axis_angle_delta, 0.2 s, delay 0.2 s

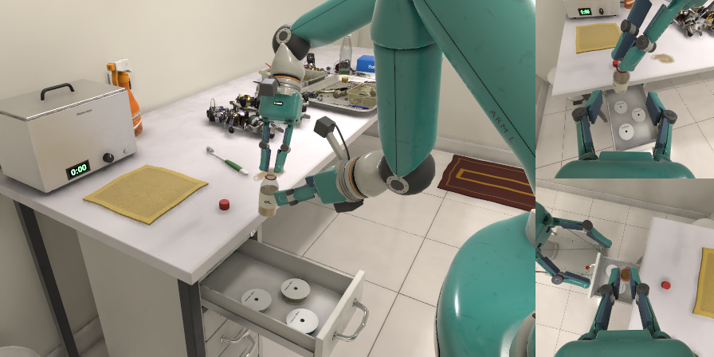R 560 -49 380, -13 51 -85, 97 26 0, 15. L 499 -34 351, 83 -22 -50, -26 -97 0, 71. Camera 199 549 724, 46 -75 -47, -85 -53 0

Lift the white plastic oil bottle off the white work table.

right position: 0.0 0.0 0.0; gripper: 1.2
left position: 0.9 -0.2 -0.5; rotation: 0.58 -0.82 -0.02 0.5; gripper: 6.3
